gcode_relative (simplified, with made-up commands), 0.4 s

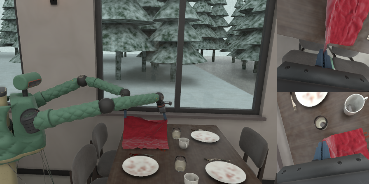R 1109 -478 197, 35 -7 -94, -57 -80 -15, 2. L 818 -274 201, 0 -1 -100, -57 -82 1, 2. Camera -31 -1874 843, 51 83 -23, 85 -52 1

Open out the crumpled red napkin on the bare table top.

T1 G91 G1 X33.7 Y50.2 Z-72.4 A-0.2 B-4.6 C0.2 S3.0
T2 G91 G1 X36.2 Y50.9 Z-71.3 A0.0 B0.0 C0.0 S0.0
